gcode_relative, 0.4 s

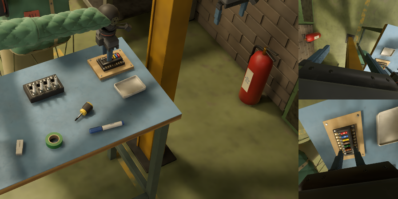R 498 146 70, 0 0 -100, 100 0 0, 32. L 713 563 289, 0 0 -100, 0 -100 0, 110. Camera 1807 -561 1501, -54 39 -75, 50 86 8

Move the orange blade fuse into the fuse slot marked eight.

T1 G91 G1 X0.3 Y-0.6 Z-6.5 A0.0 B0.0 C0.0 S28.0
T2 G91 G1 X-0.1 Y0.5 Z-0.2
